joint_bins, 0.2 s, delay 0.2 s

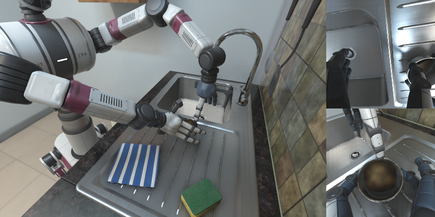R joints 104 -6 48 69 54 -5 -29, 630 228 942, 32 79 -53, 93 -37 0, 75, tips 0 -49 145, 23 78 145, 0 44 147, -23 78 145. L joints 125 26 26 69 -45 -62 109, 643 341 966, 1 5 -100, 6 -100 -5, 126, tips 0 73 146, 23 -74 147, 0 -74 147, -23 -74 147. Torso joints 215. Camera 857 -210 1375, -51 63 -58, 77 63 0

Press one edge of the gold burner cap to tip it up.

128 128 128 128 128 128 128 123 128 128 128 128 128 128 128 128 128 128 128 128 130 131 130 130 131 128 126 255 128 130 127 128 128 128 128 128 128 128 128 128 128
